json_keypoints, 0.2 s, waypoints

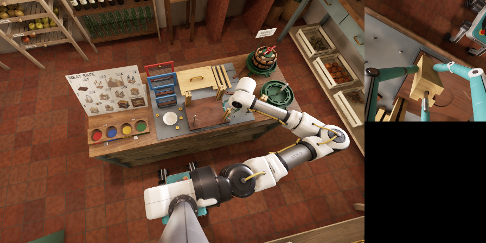R 396 -385 125, -1 1 -100, 1 100 1, 34, tips 0 -21 198, 21 13 199, -20 12 199. Base. Camera 53 -23 1070, 35 -7 -93, -21 -98 -1
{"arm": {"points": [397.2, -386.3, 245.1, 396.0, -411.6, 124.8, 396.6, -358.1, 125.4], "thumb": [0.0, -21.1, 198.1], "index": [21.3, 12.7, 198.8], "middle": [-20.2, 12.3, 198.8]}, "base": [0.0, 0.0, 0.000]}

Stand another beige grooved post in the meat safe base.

{"arm": {"points": [397.5, -386.2, 242.7, 396.3, -404.0, 122.4, 396.8, -365.6, 122.9], "thumb": [0.0, -17.8, 197.2], "index": [3.3, 9.5, 193.8], "middle": [-2.3, 9.1, 193.8]}, "base": [0.1, -0.1, 0.000]}
